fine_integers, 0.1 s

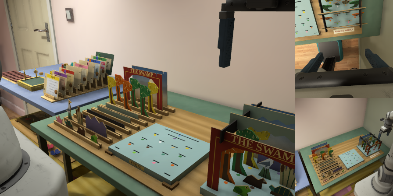R 393 -287 330, 0 0 -100, 0 -100 0, 110. Base. Camera 21 -421 411, 67 66 -34, 70 -71 -1
39273,-28718,33015,31409,2,6,11000,0,0,0

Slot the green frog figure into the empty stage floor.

39279,-28719,30998,31415,0,-1,11000,22,0,0
